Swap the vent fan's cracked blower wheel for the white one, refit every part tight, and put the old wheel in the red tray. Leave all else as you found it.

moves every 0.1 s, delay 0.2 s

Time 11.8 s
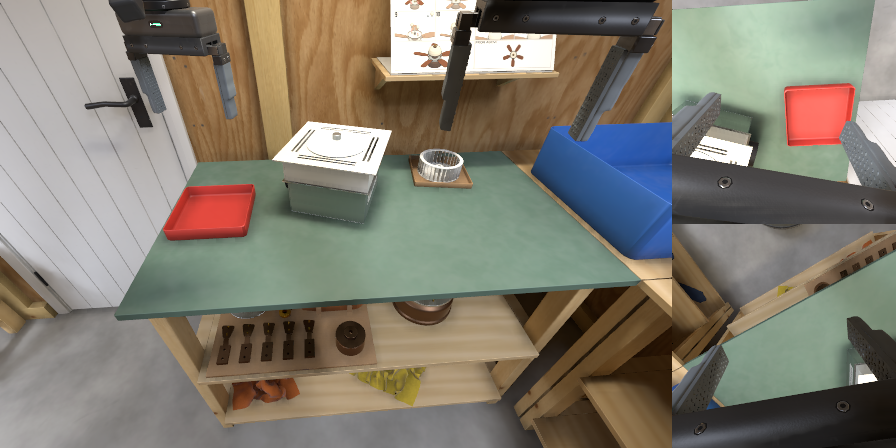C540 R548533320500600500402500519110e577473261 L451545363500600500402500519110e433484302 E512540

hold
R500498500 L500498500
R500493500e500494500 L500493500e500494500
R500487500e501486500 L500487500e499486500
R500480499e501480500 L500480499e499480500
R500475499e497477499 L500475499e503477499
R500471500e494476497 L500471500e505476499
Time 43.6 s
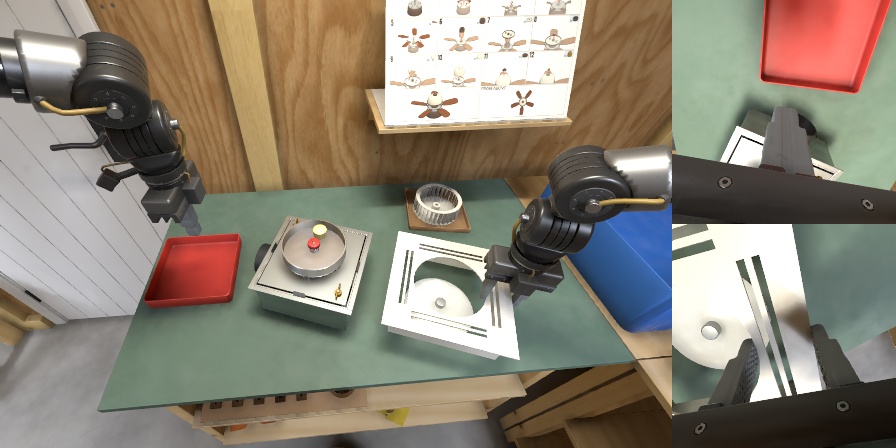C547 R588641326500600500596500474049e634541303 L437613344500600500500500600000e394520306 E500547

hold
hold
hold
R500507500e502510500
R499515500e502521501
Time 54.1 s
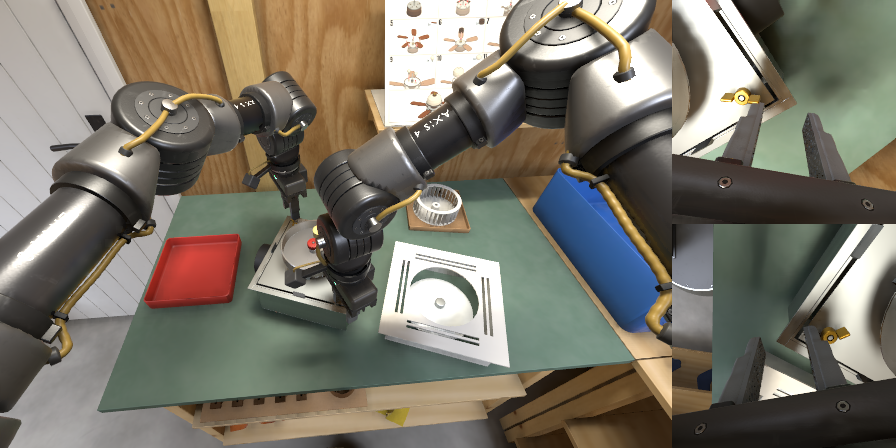C547 R512636318500600500450500587037e560526323 L474636380500600500450500587037e449550326 E500547

R493499522 L506499476e477491500
R481499514 L520499485
R474500504 L528499497
R474500490 L528500510
R479500480 L522500519
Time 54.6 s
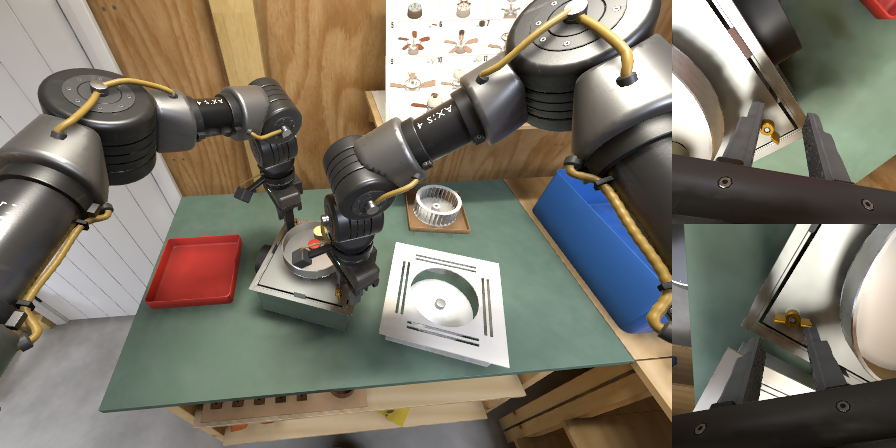C547 R509636326500600500450500587037e557528323 L478636372499600500450500587037e442548327 E500547

R493499475 L508500523
R506499477 L495499522
R519499485 L481498515
R527500496 L473499504
R526500511e524496501 L472500490
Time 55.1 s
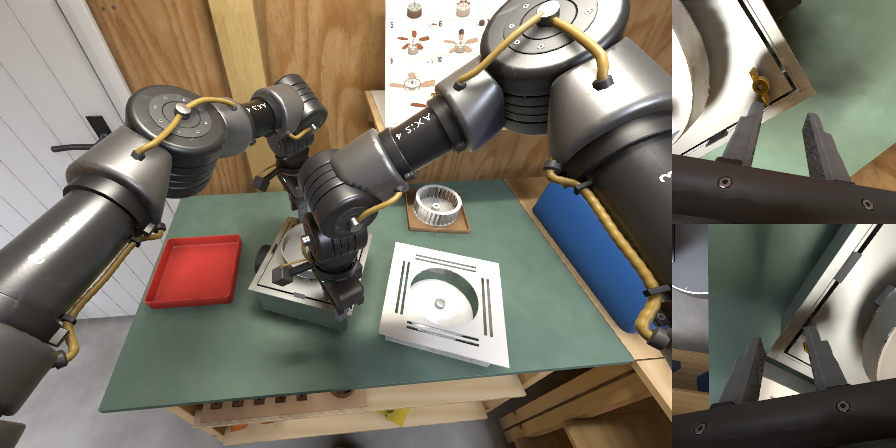C547 R506636317500600500450500587037e553528322 L481636381500600499450500587037e458552325 E500547

R520500520e519497500 L478500481
R506499524 L491499476
R494499523 L506498477e480487499
R482500514 L520500485e505489499
R475500503 L527500496
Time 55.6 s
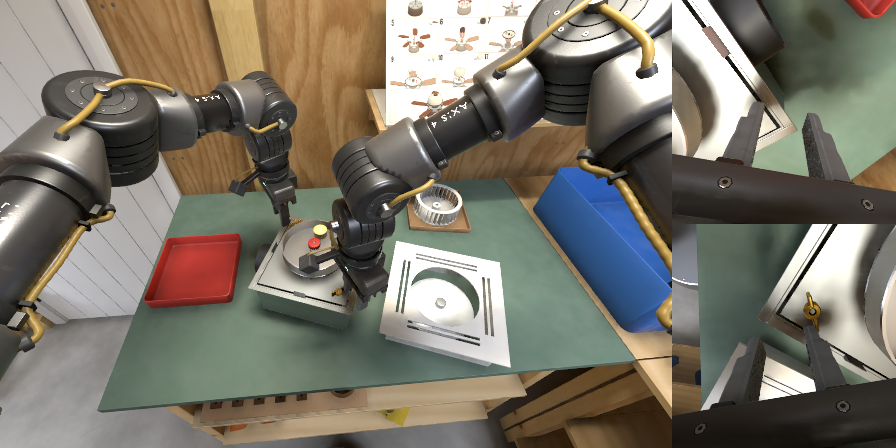C547 R514635324500600500450500587037e563526323 L472635374500600500450500586037e440548326 E500547

R474500489 L528500510
R480501483 L520501516
R494504495 L506504504
R507506512 L493506487
R509505516 L490504486
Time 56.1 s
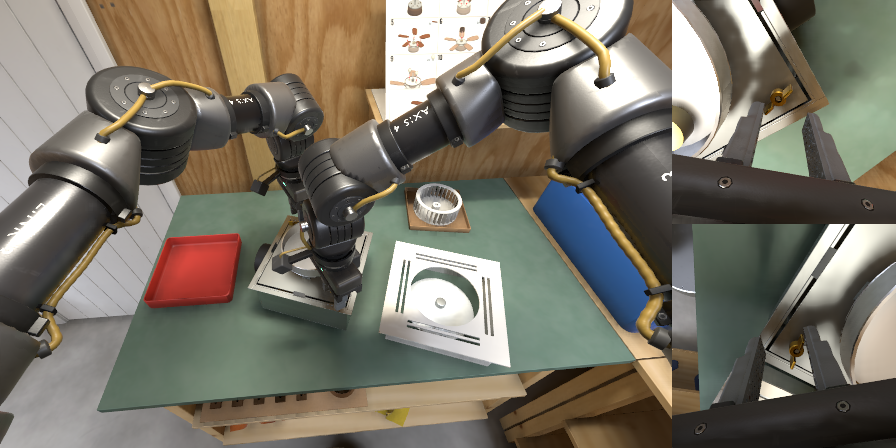C547 R504635322500600500450500587037e553527322 L483635376500600500450500587037e451547326 E500547

L495502493
hold
hold
L501499500
R500500500500500500463 L500499500500500500463
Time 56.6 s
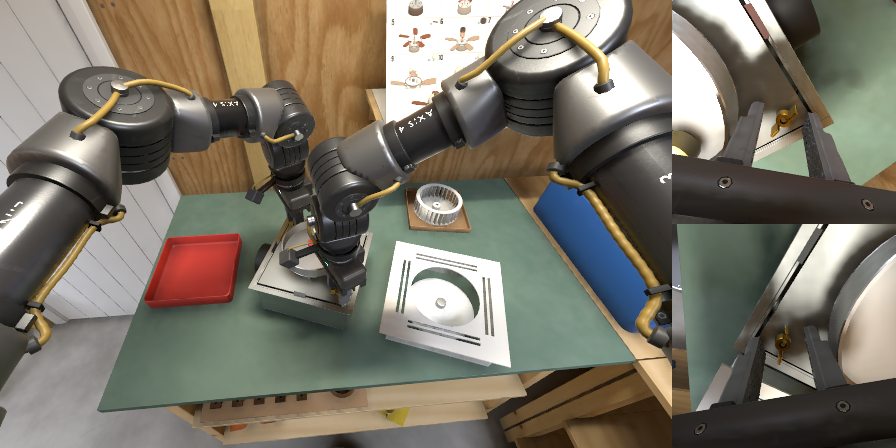C547 R506637326500600500450500587037e555529323 L480637372500600500450500587037e444547326 E500547

hold
hold
L500500500
hold
hold
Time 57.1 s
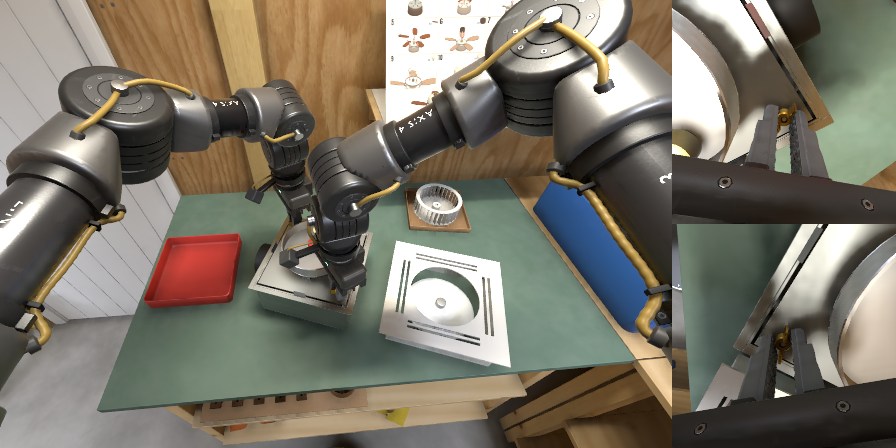C547 R506637326500600500450500587013e555529323 L480637372500600500450500587012e444547326 E500547

R500499500 L500499500
R500497499 L500497500
R500496499 L500496500
hold
hold
hold
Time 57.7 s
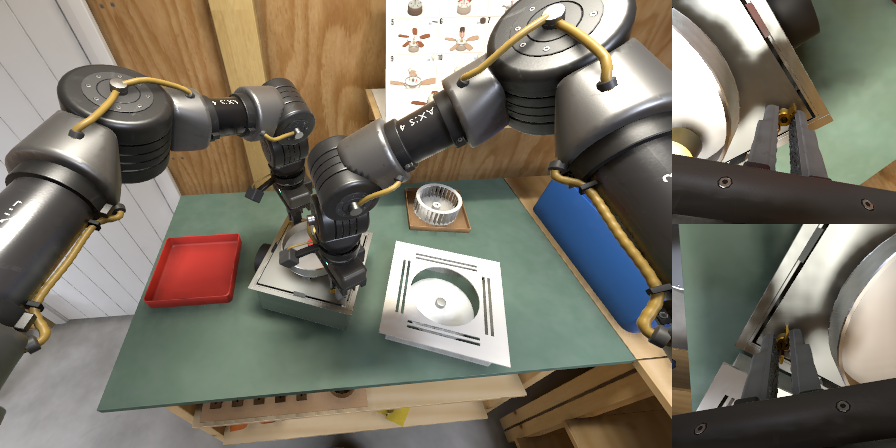C547 R506636326500600500450500587012e555528323 L480636372500600500450500587012e444547326 E500547

R503487503500501500500 L500487499
R509475507500504500500 L499473498
R521475516500511500500 L497458494e491464495
R533485523500517500500 L493454488e485459493
R540495529500520500500 L484464477e470460491
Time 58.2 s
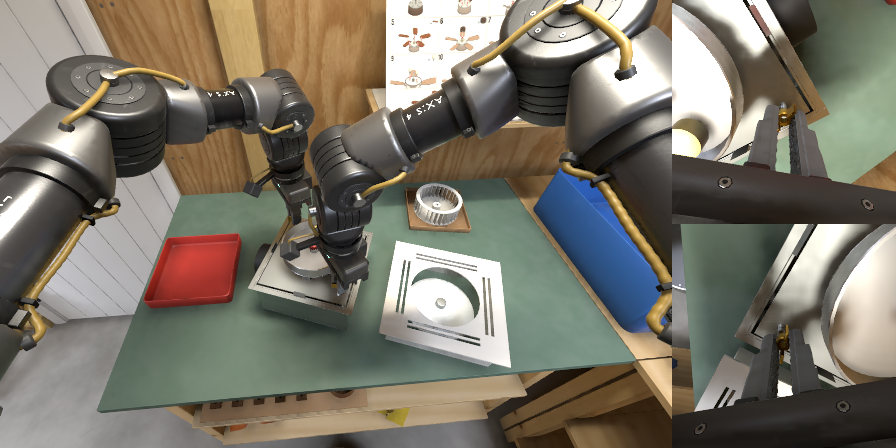C548 R508631328500600500452500588012e558525322 L480631371500600500450500587012e443543326 E500547

R542502531500521500500 L476482465e455472490
R540507532500521500500 L470498457e448485490
R539509531500520500500 L469507455
R540511530500520500500 L470515456
R541513530500521500500e528521503 L471520456
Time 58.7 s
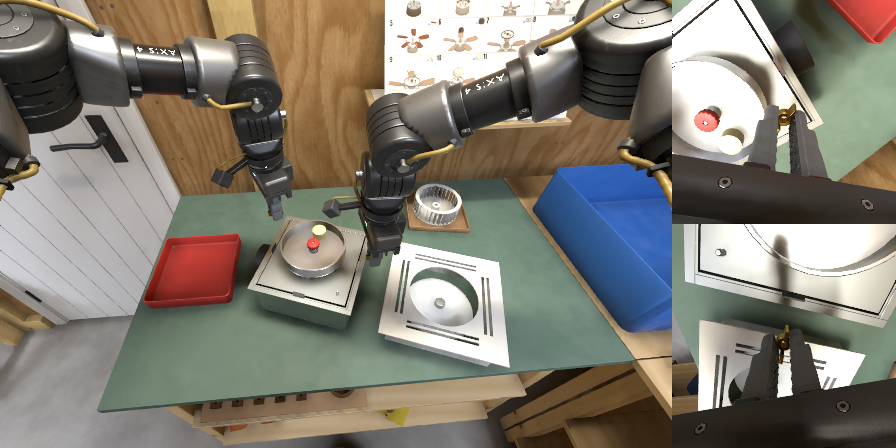C547 R526629342500600500483500599012e574525323 L471617358500600501450499587012e426528321 E500547

R541514530500521499500e526522502 L472523457
R541513531501521499500 L472525458
R540513531501520499500e520522501 L473528460
R539513530501520500500e519524501 L474531462
R541517530500521500500 L477537465
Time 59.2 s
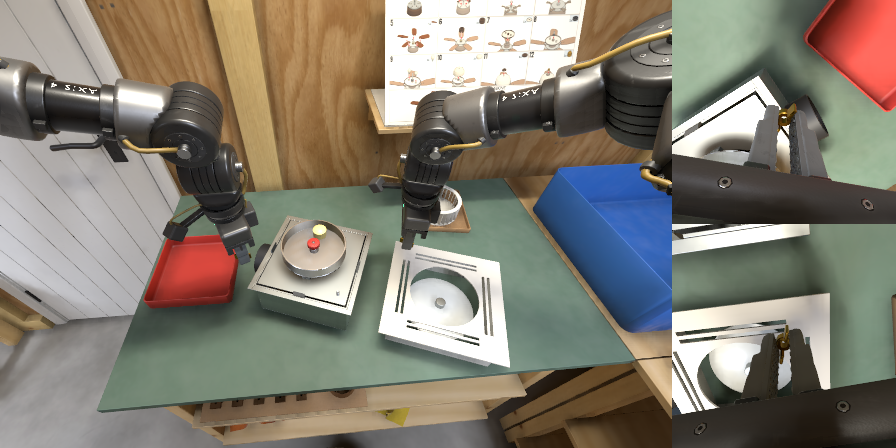C547 R548636359500600500523500597012e590536324 L456628335500600500450500587012e402534316 E500547

R540522530500520500500 L480541469
R537532528501518500500 L481544473
R530539524501516500500e499541503 L483545477
R520542516501511499500e494543503 L488542483
R511537508500506499500e490534502 L494534490
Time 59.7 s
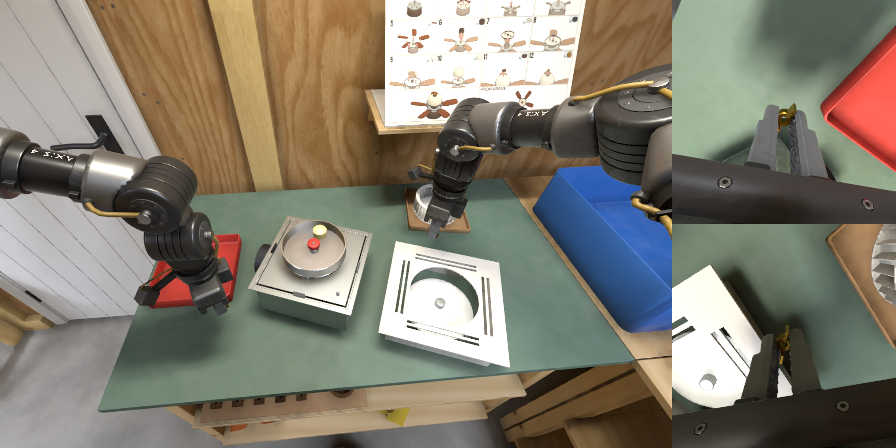C547 R566646373499600499552501586012e593547325 L446646320500600500450500587012e394547314 E500547

R504523503 L497519495
L499507498
hold
hold
hold
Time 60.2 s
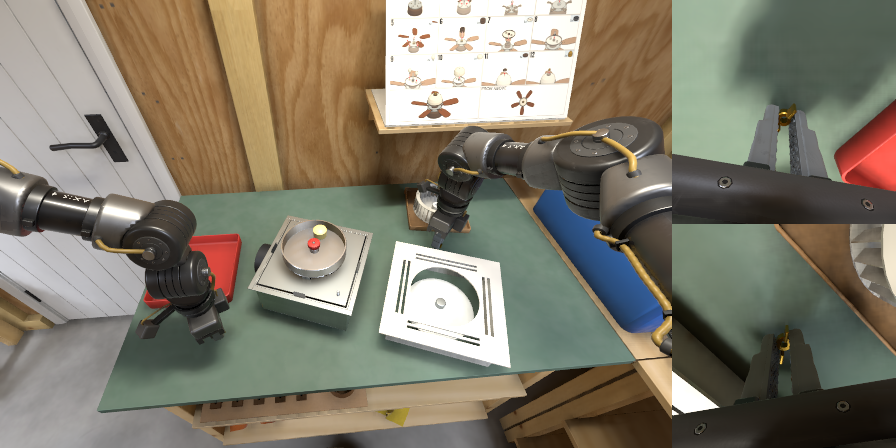C547 R572660377500600499561500579012e591560326 L443660314500600500450500587012e391558312 E500547

hold
hold
L501499500
hold
hold
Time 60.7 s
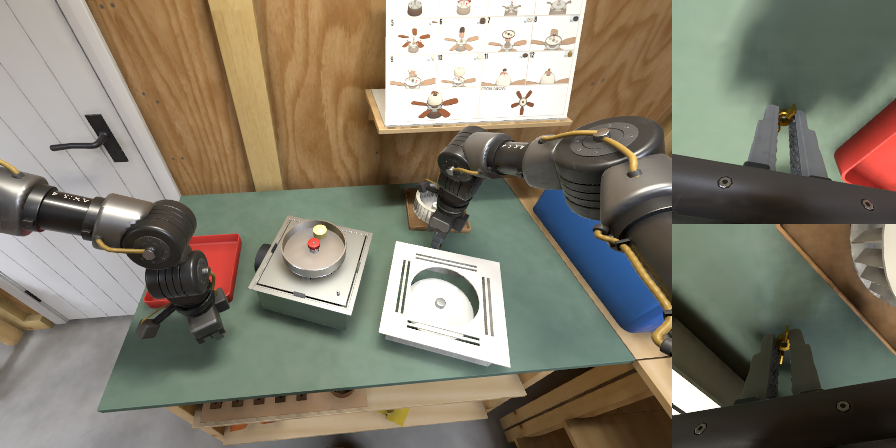C547 R572660377500600500561500579012e591560326 L443660315500600500450500587012e391558312 E500547

hold
R501506501 L500506501
R501511501 L500512501
R501512501 L500513500
R500508500500500500525 L500509500500500500525
R500504500
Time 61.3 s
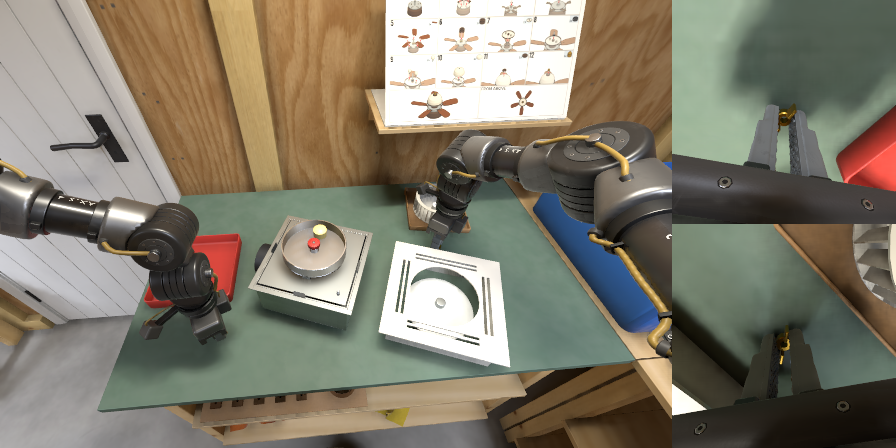C547 R572662378500600499561500579012e590562326 L443662315500600500450500587012e392559313 E500547

hold
hold
hold
hold
R500497500 L500498500
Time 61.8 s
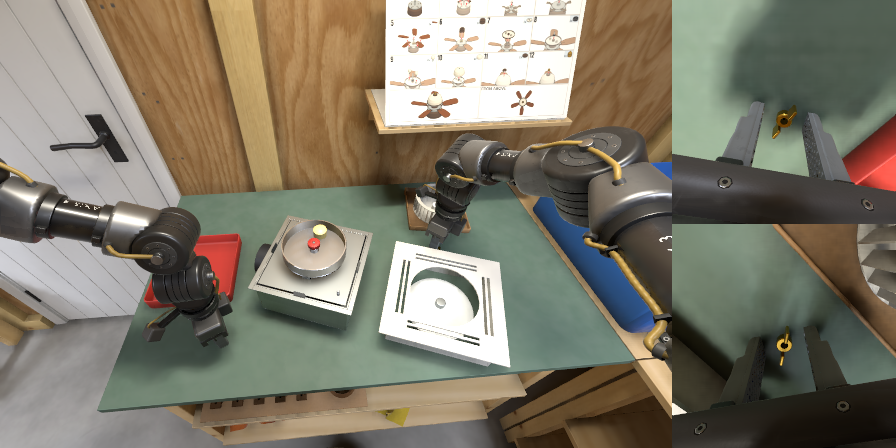C547 R572664378500600499561500579037e589564326 L443664315500600500450500587037e392561313 E500547

R500486499 L500490500
R500473499 L500479500
R497459497 L496467499
R491452493500501500500 L491460499
R482453487500506500500 L486457499
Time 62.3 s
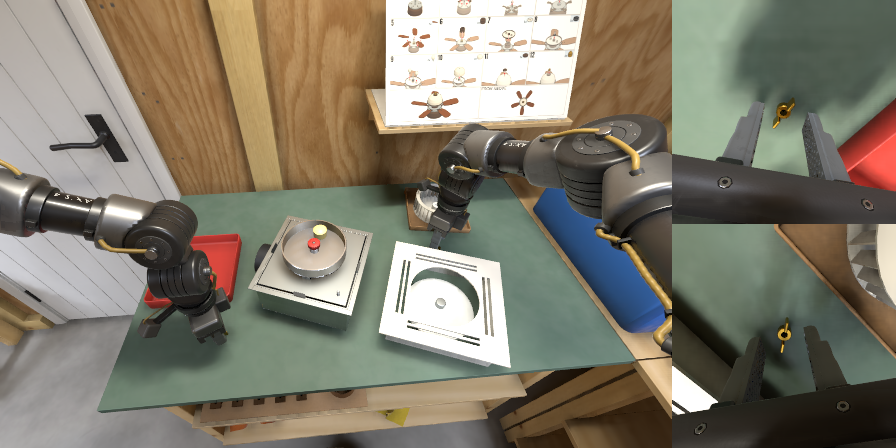C547 R572657377500600500561500579037e591560326 L443658315500600500450500587037e392558312 E500547

R473460481500513500500 L485459500
R464469476500526500500 L487470500
R459475474500538500500 L490483500
R455478475499544500500e489486501 L494493500
R454478477499546501500e479477502
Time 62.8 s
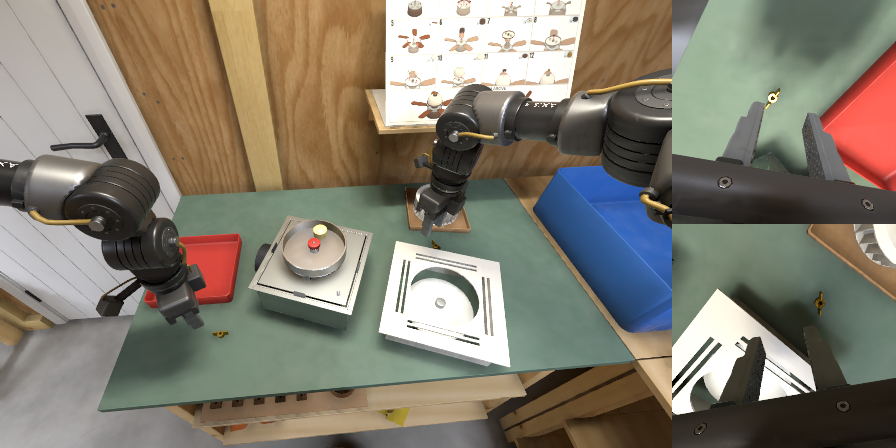C547 R560637369500600501579500561037e596546325 L437640315500600500450500587037e384544307 E500547

R453477478499547500500e473475502
R453477478499548500500e471479502
R452477481500548500500e468480501
R452478483500549500500e464478499
R451479485500549500500e461478497
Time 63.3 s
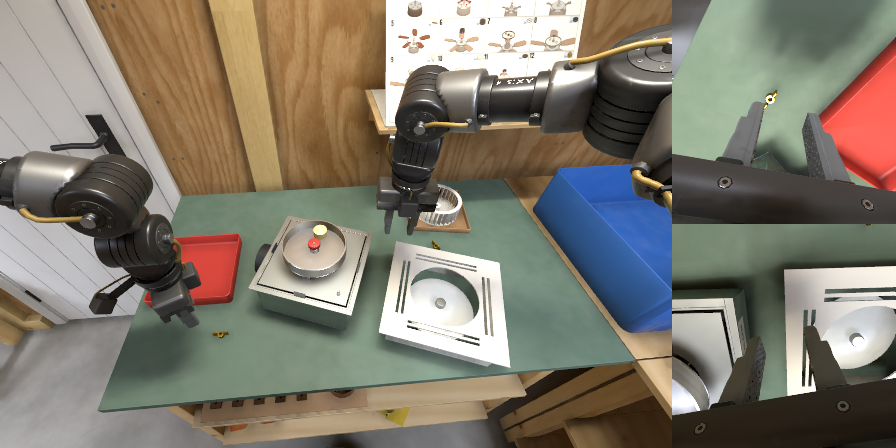C547 R534625356500600500597500477037e583535325 L436639315500600500450500587037e383543305 E500547

R450480487499547500500e459482496
R448484490499541500500e455492497
R446489492500533500500e451494495
R445493494500520501500e448495492
R448495497
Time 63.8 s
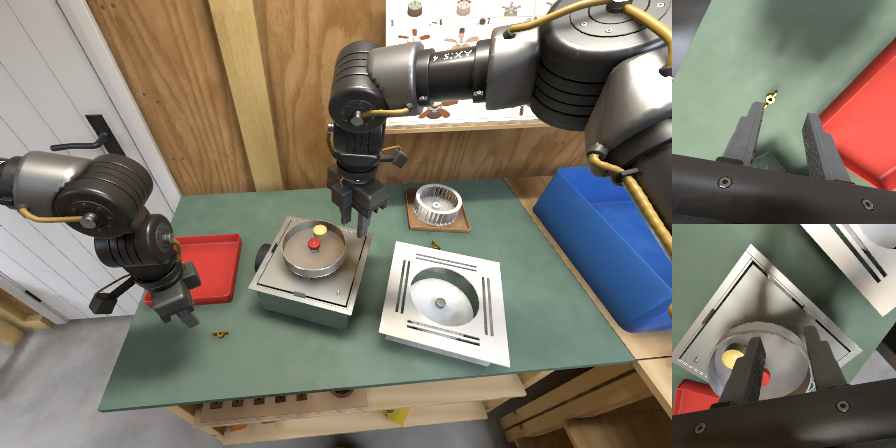C547 R511616351500600500560500420037e566527324 L436639315500600500450500587037e383543305 E500547

R464508498500502500500
R482520499
R496519500
hold
hold
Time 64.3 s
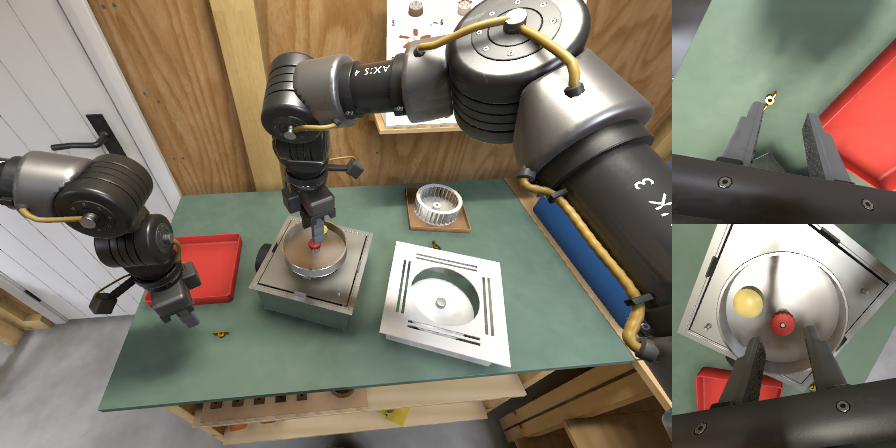C547 R493619349501600500550499413037e545530321 L436639315500600500450500587037e383543305 E500547

hold
hold
L500500500
R501501501
hold
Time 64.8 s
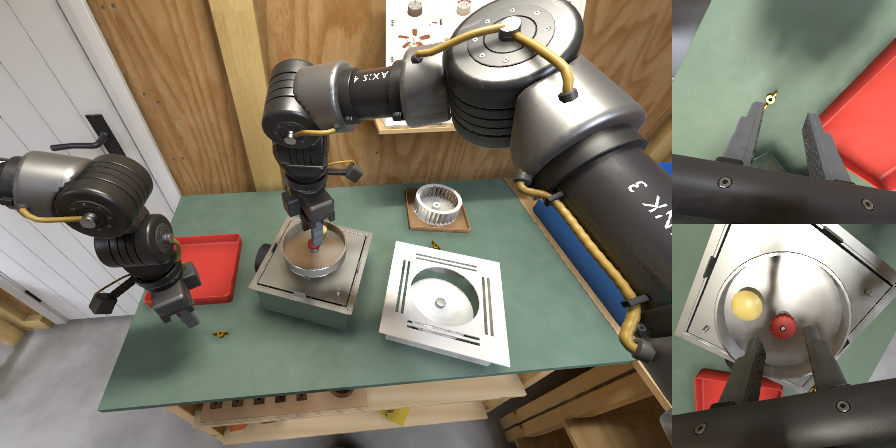C547 R493620349500600500550500413037e545531321 L436639315500600500450500587037e383543305 E500547

hold
hold
R501510500
R502520501
R502521501
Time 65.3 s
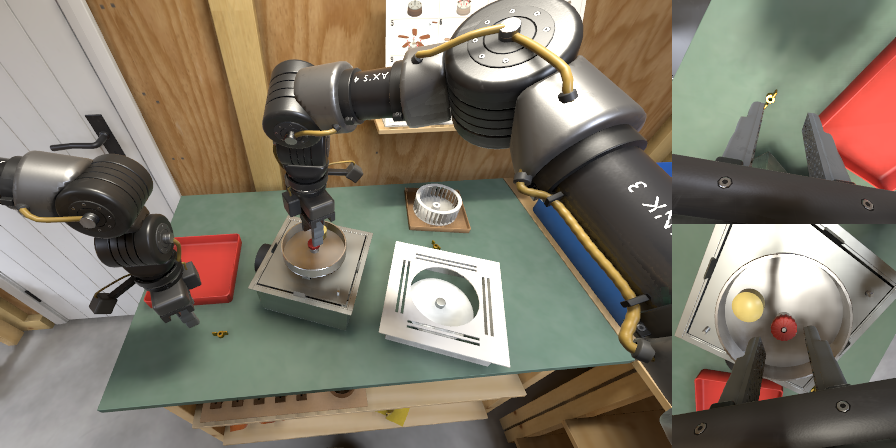C547 R493620349500600500550500413037e545531321 L436639315500600500450500587037e383543305 E500547

R501513500
R500506500
R500502499
hold
R501500500500500500463
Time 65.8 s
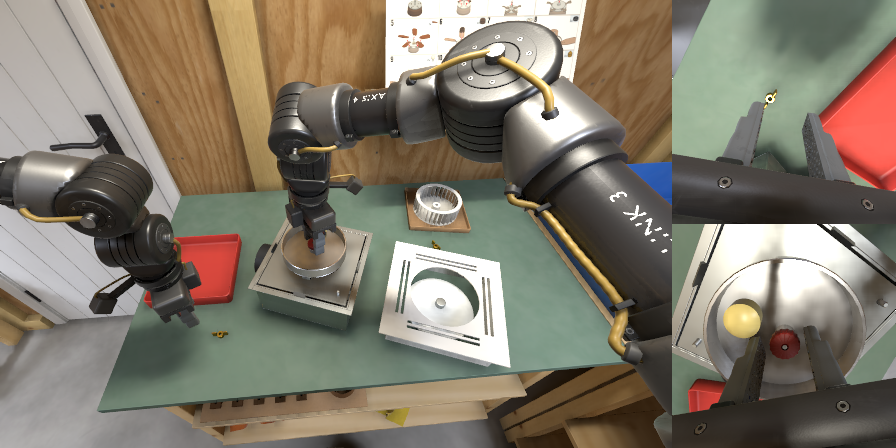C547 R494628349500600500550500413037e545536322 L436639315500600500450500587037e383543305 E500547

hold
hold
hold
R500497500
R501486499
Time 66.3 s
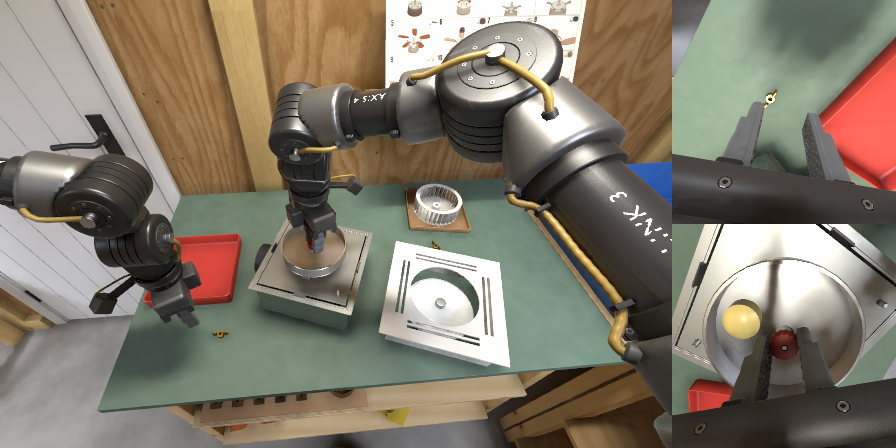C547 R494628349500600500550500413025e545536322 L436639315500600500450500587037e383543305 E500547

R505473498
R522470494
R541474489
R555485487e560482504
R559493486e561486501
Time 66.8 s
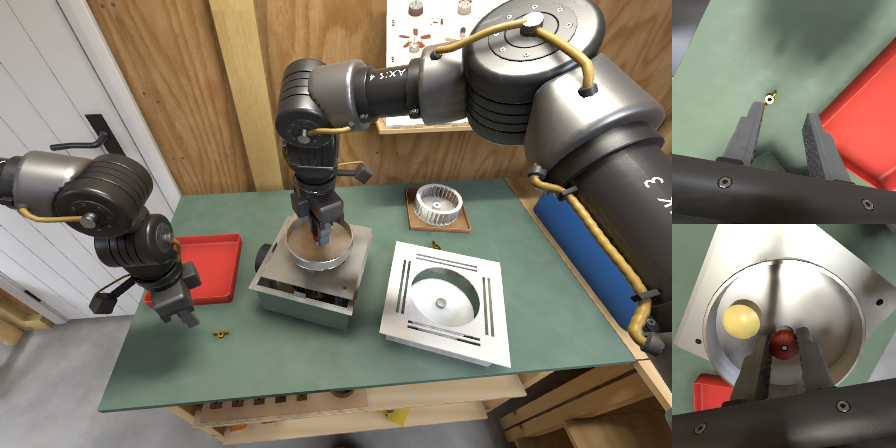C547 R499619348500600500550500413025e550531322 L436639315500600500450500587037e383543305 E500547

R559498485
R558498485
R557500485
R557502485
R558507485e556501487
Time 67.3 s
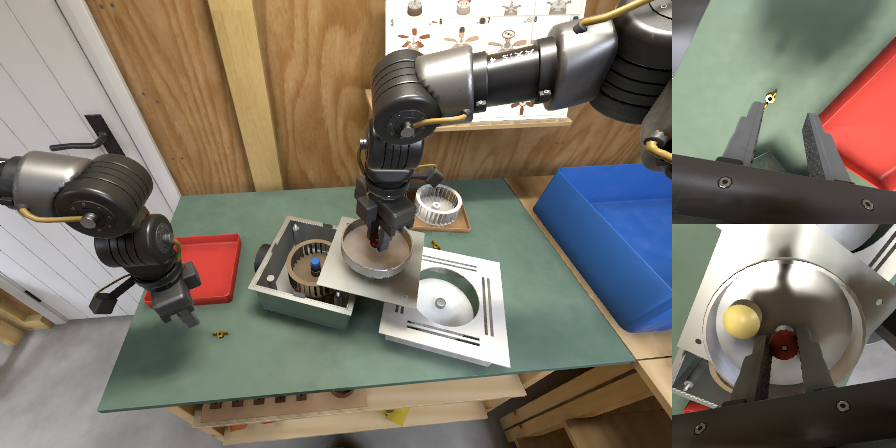C547 R528617341500600500550500413025e579525323 L436639315500600500450500587037e383543305 E500547

R557513486e552506486
R553520486500500500500e548512486
R547526487e542518487
R534530491e529521492
R521529495e517520497
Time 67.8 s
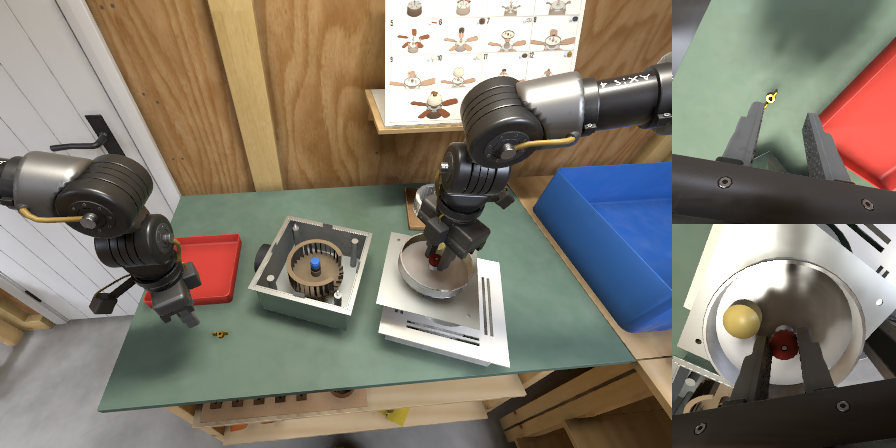C547 R556624335500600500550500413025e606528317 L436639315500600500450500587037e382543305 E500547

R509518497e506512500
R502506499
hold
hold
hold
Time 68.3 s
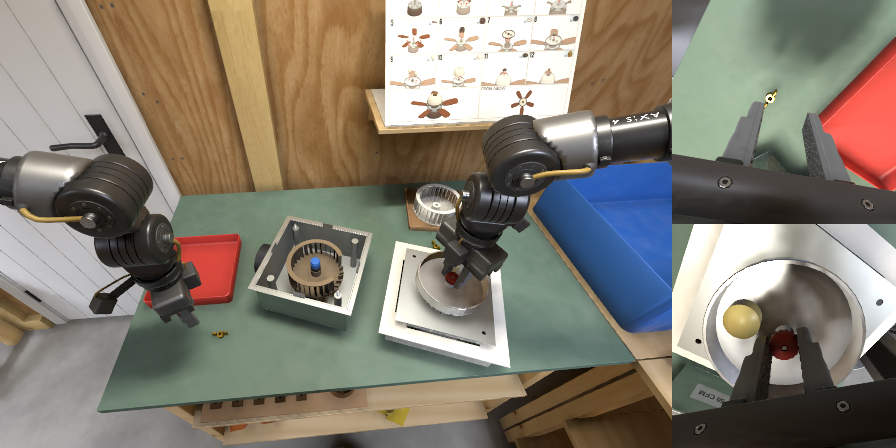C547 R564634333500600500550500413025e615536315 L436639315500600500450500587037e382543305 E500547

hold
R501504500
R501508500
R501509500
R500506500500500500511
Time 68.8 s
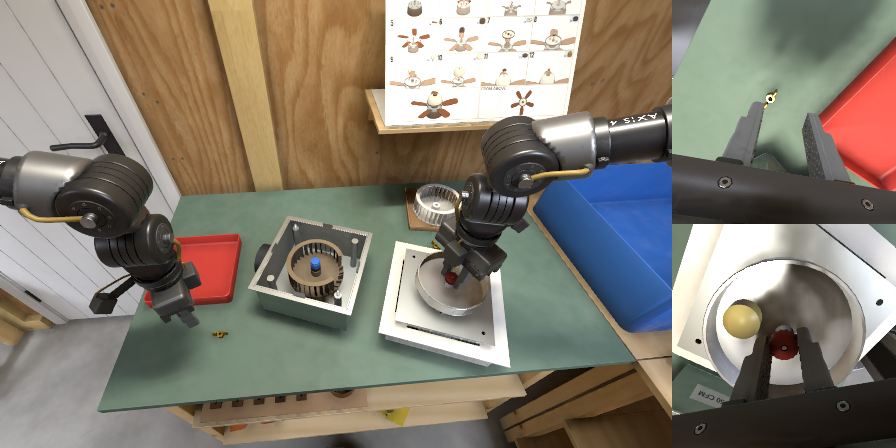C547 R564635333500600500550500413025e615536315 L436639315500600500450500587037e382543305 E500547

R500503500
hold
hold
hold
hold
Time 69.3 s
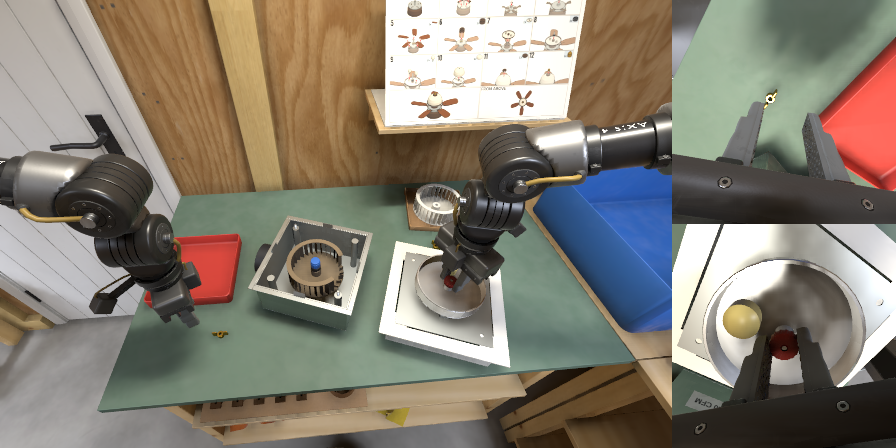C547 R564637333500600500550500413025e615539316 L436639315500600500450500587037e383543305 E500547

hold
R500500499
R500498500 L502499501500500500505
R498487501 L513494507e514492509
R494475505500500500464 L525489515e526487516
R482473517 L537483522
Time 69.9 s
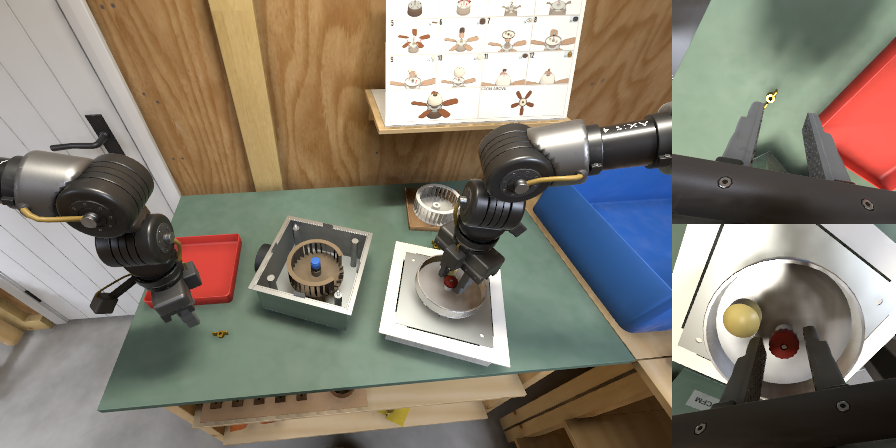C547 R564637333500600500550500413036e615538316 L436639315500600500450500587037e383543305 E500547

R469480529 L544482524
R458489538 L546482527
R455497540 L545484528
R455500540e447501516 L546487528
R456501539 L548491526
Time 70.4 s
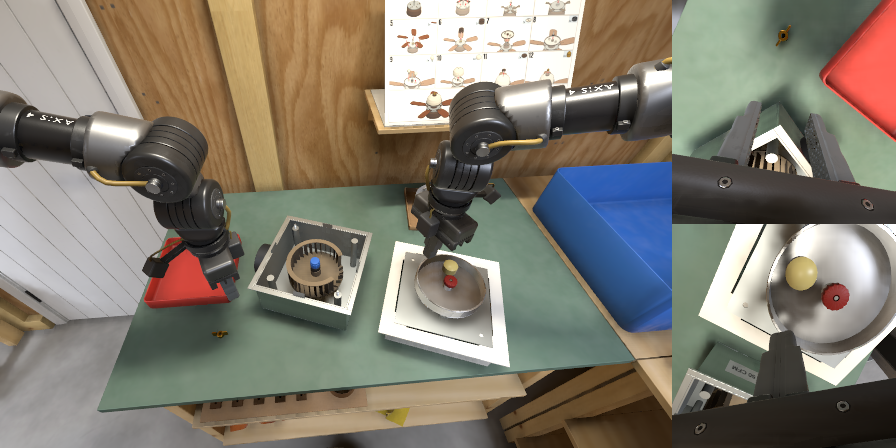C547 R550627345500600500550500413000e603532320 L456631327499600500450500587042e400537315 E500547

R456502539 L550495526e549496513
R458507537 L549498527
R467516529 L548502529
R480522519 L545506527
R491517509 L536514520
